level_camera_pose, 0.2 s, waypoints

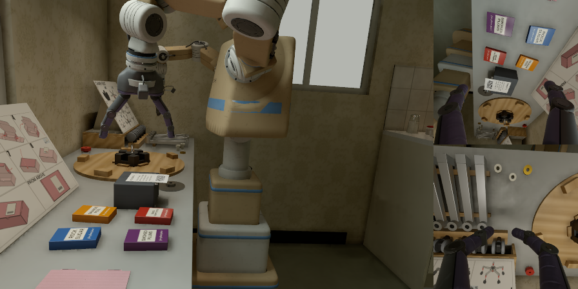R -302 148 1550, 1 100 -1, 7 -1 -100, 29, tips 0 -28 145, 0 18 144. L -169 108 647, -10 95 30, -94 1 -34, 126, tips 0 75 146, 0 -74 147. Base. Camera 1125, 1 19 98, 100 -6 0
R425537638501600499507499400029t500500500i500500500 L458527412490595530406501466126t500500500i500500500 B500500500

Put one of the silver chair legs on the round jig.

R429548649500600500508500400015t500506499 L458527412489595529406500465126
